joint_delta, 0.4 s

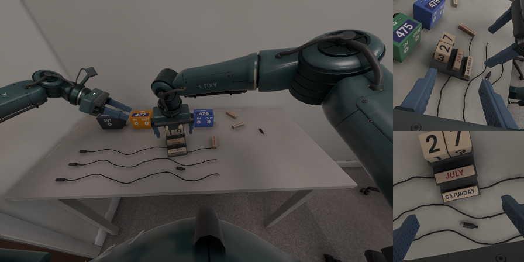R joints 110 -5 -108 78 -79 69 -114, 478 112 147, 24 7 -97, 26 -97 0, 110. L joints 89 71 -87 86 -40 67 -61, 507 292 207, 21 -79 -58, -94 -33 12, 57. Torso joints 321. Base. Camera 113 5 477, 75 5 -66, 7 -100 0

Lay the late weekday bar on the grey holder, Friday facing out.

R527505528494524534486500 L500500500500500500500500 B500500500
